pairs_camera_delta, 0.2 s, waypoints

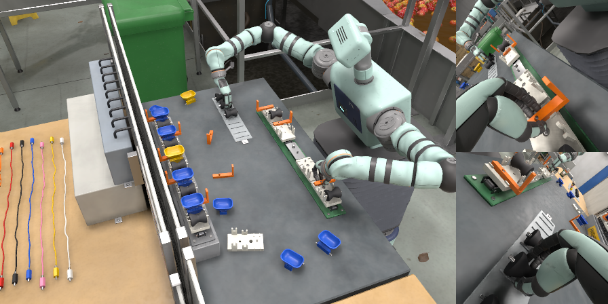R -8 -210 1734, 2 73 68, 33 64 -70, 24, tips 13 19 105, 18 56 106, 3 55 106. L 319 98 1358, 6 72 69, 35 64 -69, 15, tips 13 -26 104, 18 -53 105, 3 -54 105. Base. Camera 1904, -2 -73 -68

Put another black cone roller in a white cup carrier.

R: position x=+0 y=+0 z=+0 grip=-15 thumb thumb_x=+1 thumb_y=+9 thumb_z=-2 index index_x=-1 index_y=-5 index_z=-2 middle middle_x=+1 middle_y=-2 middle_z=-1 | L: position x=+0 y=-9 z=-9 grip=+5 thumb thumb_x=+0 thumb_y=+2 thumb_z=+0 index index_x=+0 index_y=-2 index_z=+0 middle middle_x=+0 middle_y=-2 middle_z=+0 | base forward=+0 left=+0 turn_left=+0.0
